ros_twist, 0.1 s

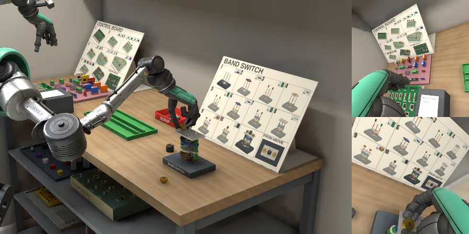R 285 -671 974, -1 1 -100, 60 -80 -1, 17, tips 14 32 124, 24 62 125, 6 65 125, -10 40 61, -21 40 55. L 506 -67 1127, 0 0 -100, -100 0 0, 96, tips 15 12 123, 21 -106 124, 4 -106 125, -13 -107 122, -28 -104 102. Base. Camera -1091 -1107 1525, 89 30 -34, 32 -95 1

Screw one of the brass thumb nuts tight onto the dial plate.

right_twist: {linear: {x: -0.004, y: -0.004, z: -0.007}, angular: {x: -0.02, y: -0.01, z: 2.11}}
right_gripper: {position: 0.021}
right_thumb: {thumb_x: 0.000, thumb_y: 0.000, thumb_z: 0.000}
right_index: {index_x: 0.000, index_y: 0.000, index_z: 0.000}
right_middle: {middle_x: -0.001, middle_y: 0.017, middle_z: 0.000}
right_ring: {ring_x: 0.000, ring_y: 0.000, ring_z: 0.000}
right_little: {little_x: 0.000, little_y: 0.000, little_z: 0.000}
left_twist: {linear: {x: 0.000, y: 0.000, z: 0.000}, angular: {x: 0.00, y: 0.00, z: 0.00}}
left_gripper: {position: 0.096}
left_thumb: {thumb_x: 0.000, thumb_y: 0.000, thumb_z: 0.000}
left_index: {index_x: 0.000, index_y: 0.000, index_z: 0.000}
left_middle: {middle_x: 0.000, middle_y: 0.000, middle_z: 0.000}
left_ring: {ring_x: 0.000, ring_y: 0.000, ring_z: 0.000}
left_little: {little_x: 0.000, little_y: 0.000, little_z: 0.000}
cmd_vel: {linear: {x: 0.000, y: 0.000}, angular: {z: 0.00}}
